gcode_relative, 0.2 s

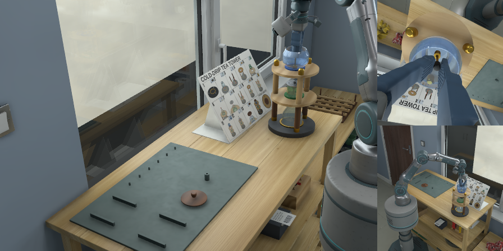R 479 -417 337, 4 0 -100, -13 99 -1, 12. Base. Camera -195 1255 946, 52 -72 -46, -82 -57 -4

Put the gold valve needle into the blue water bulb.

G91 G1 X0.0 Y0.0 Z0.0 A0.0 B0.0 C0.0 S22.4
